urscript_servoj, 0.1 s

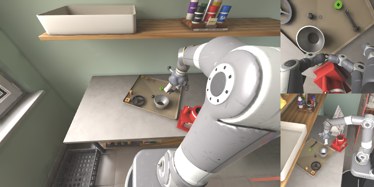R joints 13 2 0 114 -17 67 34, 505 -98 993, 12 -1 -99, 41 -91 6, 5, tips 0 -17 158, 30 100 173, 0 11 160, -30 101 174. Torso joints 634. Base. Camera 19 153 1503, 68 -3 -73, -4 -100 0
servoj([0.2284, 0.0338, 0.0038, 1.9927, -0.3018, 1.1675, 0.5972])
rq_move(247)
set_thumb([0.000, -0.017, 0.158])
set_index([0.030, 0.100, 0.173])
set_middle([0.000, 0.011, 0.160])
set_ring([-0.030, 0.101, 0.174])
set_torso([0.634])
set_base([0.000, 0.000, 0.0000])

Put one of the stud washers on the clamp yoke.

servoj([0.2644, -0.0476, -0.0327, 2.0408, -0.3301, 1.2514, 0.4410])
rq_move(255)
set_thumb([0.000, -0.014, 0.157])
set_index([0.030, 0.101, 0.173])
set_middle([0.000, 0.007, 0.158])
set_base([0.000, 0.000, -0.0001])
